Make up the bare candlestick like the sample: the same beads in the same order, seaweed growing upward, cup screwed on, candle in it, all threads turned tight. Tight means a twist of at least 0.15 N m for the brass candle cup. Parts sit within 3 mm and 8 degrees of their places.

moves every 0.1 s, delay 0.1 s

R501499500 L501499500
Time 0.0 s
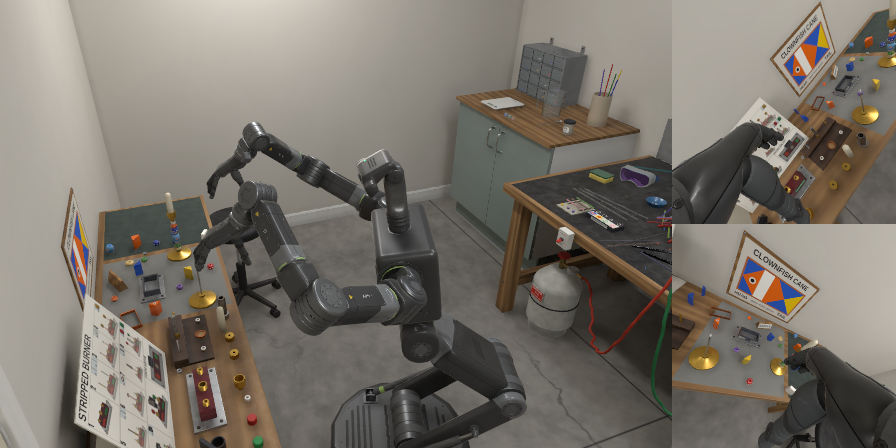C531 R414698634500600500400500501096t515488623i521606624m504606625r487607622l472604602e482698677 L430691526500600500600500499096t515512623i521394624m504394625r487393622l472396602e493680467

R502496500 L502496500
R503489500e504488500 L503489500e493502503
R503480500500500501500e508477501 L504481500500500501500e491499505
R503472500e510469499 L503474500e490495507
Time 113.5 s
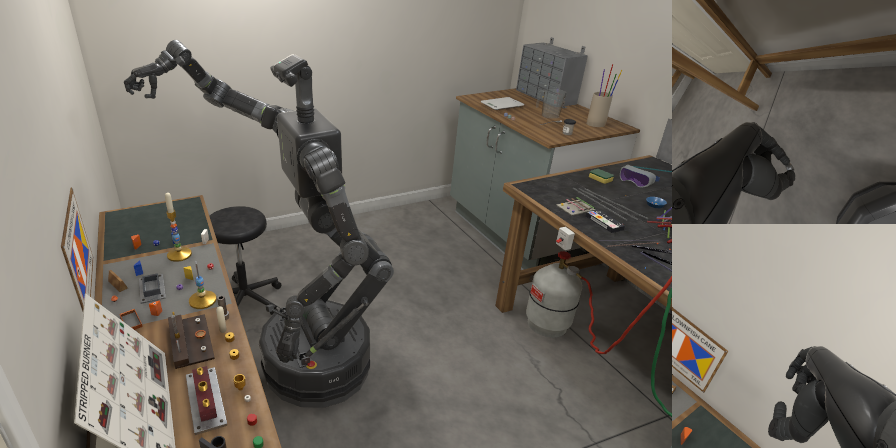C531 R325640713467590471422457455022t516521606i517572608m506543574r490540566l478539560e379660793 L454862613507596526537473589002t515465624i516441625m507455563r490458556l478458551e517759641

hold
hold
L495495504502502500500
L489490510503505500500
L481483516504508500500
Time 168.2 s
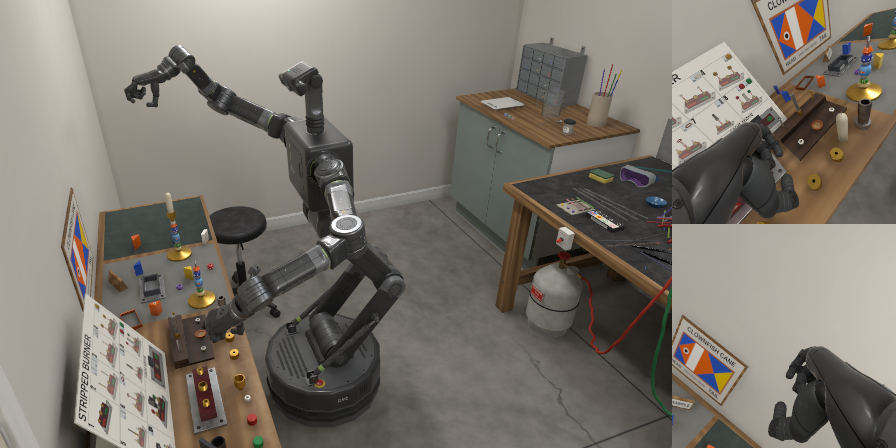C531 R335639687468590471422458455022t516521606i517572608m506543574r490540566l478539560e388660767 L427746516498598521600502501016t517475606i517432607m506457574r490460566l478461559e511688552

L525513457492482500500
L524516460492482499500
L523518462492482499500
L521521465492482499500
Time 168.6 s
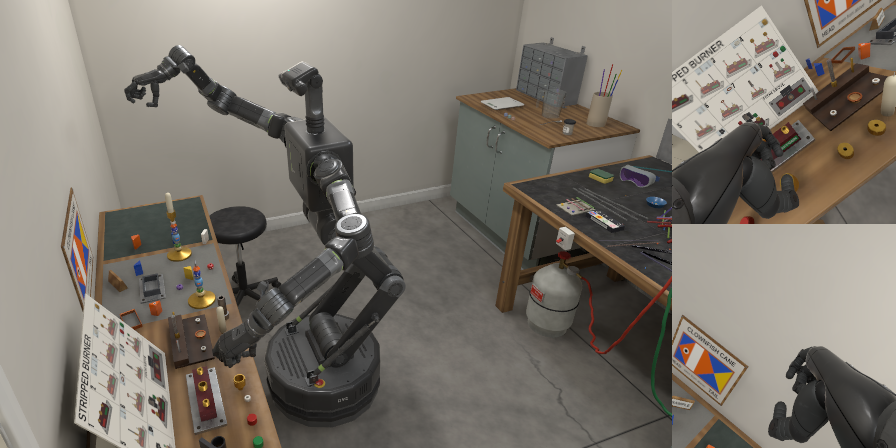C531 R335639687468590471422458455022t516521606i517572608m506543574r490540566l478539560e388660767 L436752499494599510597503525016t517475606i517431608m506457574r490460566l478461560e515688552

L519523470493483498500
L515522478494486498500
L511518486495490498500
L505510494497494499500
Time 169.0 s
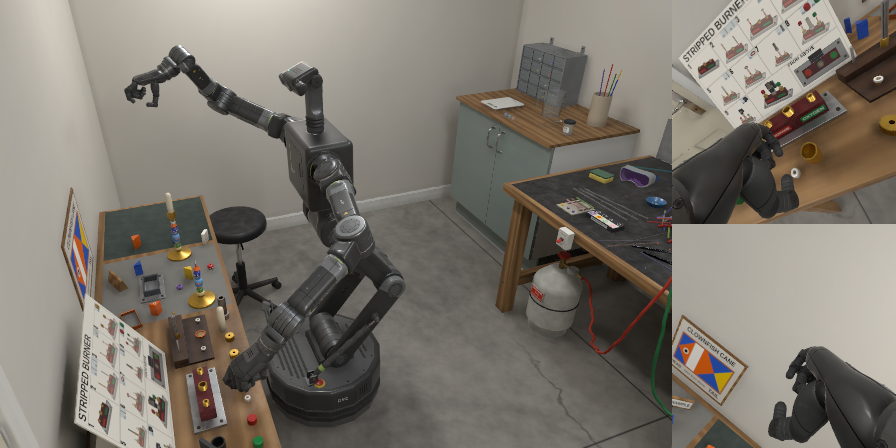C531 R335639687468590471422458455022t516521606i517572608m506543574r490540566l478539560e388660767 L444761486495600500589504546016t517475606i517431608m506457574r490460566l478461560e514690552

L502503499
L500499501
hold
hold
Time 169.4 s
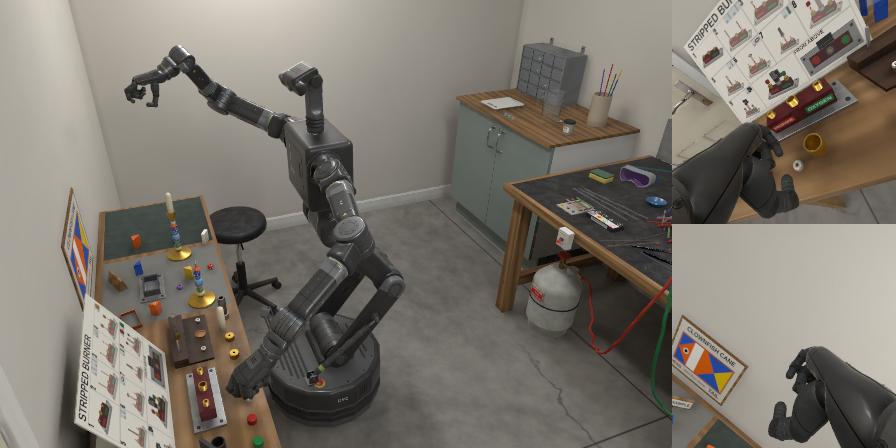C531 R335639687468590471422458455022t516521606i517572608m506543574r490540566l478539560e388660767 L445764484496600497586505550016t517475606i517431608m506457574r490460566l478461560e514691552

L497505502t500499500i500501500
L494512503t500497499i500504499m500500498r500500498l501500498
L494517503t500499500i500501500m500499500r500500501l501500500
L496517502t500497499i500503499m500500499r500500499l500500499e490506499
L498515502t500500501i500500501m500500501r500500501l500500501e491504499
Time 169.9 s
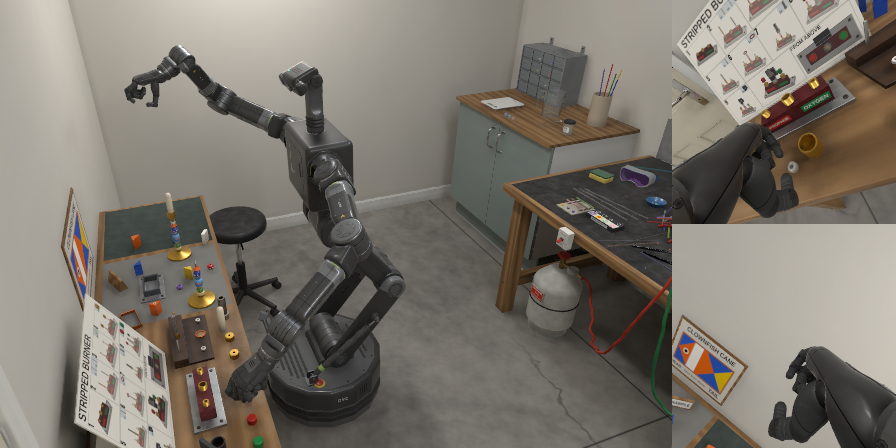C531 R335639687468590471422458455022t516521606i517572608m506543574r490540566l478539560e388660767 L443768484496600498586505550013t517473606i517433607m506457573r490460565l479461559e512693552

L499511501
L500506501
hold
Li500500499
